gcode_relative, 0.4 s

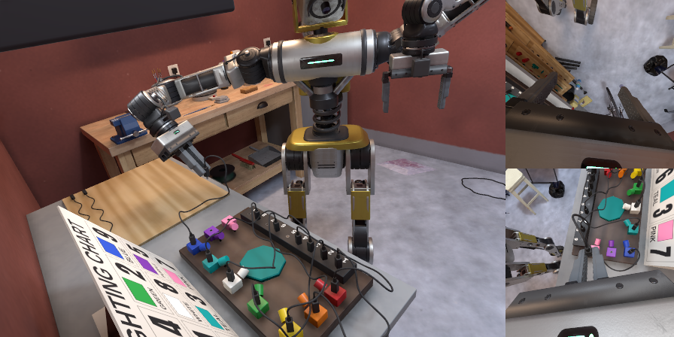R 436 -282 193, 16 62 -77, 96 -27 -2, 11. L 262 219 260, 0 0 -100, 0 100 0, 110. Base. Camera 1038 44 524, -84 -27 -47, -23 96 -15

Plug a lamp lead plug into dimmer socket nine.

T1 G91 G1 X5.2 Y27.6 Z-54.0 A3.4 B-2.2 C0.3 S0.0
